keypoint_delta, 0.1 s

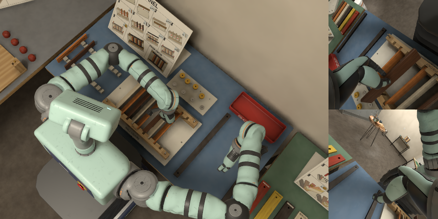R 310 1258 201, 0 100 0, -67 0 -75, 35, tips 13 15 104, 18 63 105, 3 63 106. L 57 1347 422, -39 86 34, -64 -52 57, 0, tips 13 -31 104, 13 -47 106, 6 -37 56. Base. Camera 2305, 5 95 32, 100 -5 0

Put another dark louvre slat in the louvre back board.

R499500501504499503498499497t500500500m500500500 L500523501502502498503502498t501494498i501506498m500500500 B500500500
